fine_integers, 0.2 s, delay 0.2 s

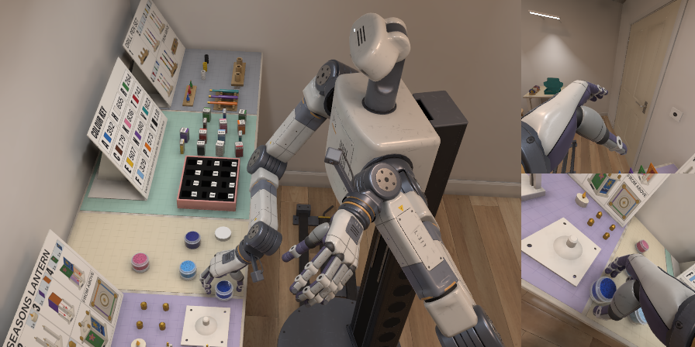R 431 66 829, 0 -1 -100, 98 -18 0, 68, tips 15 6 124, 24 88 125, 6 89 125, -10 40 67, -22 39 59. L 374 465 1403, 81 18 -56, -10 -90 -43, 96, tips 15 12 123, 21 -106 124, 4 -106 125, -13 -107 122, -28 -104 102. Base. Camera 574 1041 2192, -17 -71 -69, -98 20 3
43113,6624,82866,24061,20101,-78,6795,1497,551,12441,2375,8835,12540,635,8856,12533,-1002,4016,6657,-2157,3895,5937,37399,46541,140274,-24680,4063,-12409,9600,1501,1197,12309,2112,-10564,12424,395,-10617,12530,-1256,-10691,12154,-2815,-10437,10222,0,0,0

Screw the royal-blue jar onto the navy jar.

43101,6627,82301,24061,20112,-49,5232,1497,1751,12441,2375,7635,12540,635,7656,12533,-1005,4020,6663,-2136,3894,5918,37403,46558,140269,-24680,4063,-12412,9600,1500,1195,12310,2112,-10563,12425,395,-10616,12531,-1257,-10692,12153,-2816,-10436,10223,-5,-21,0
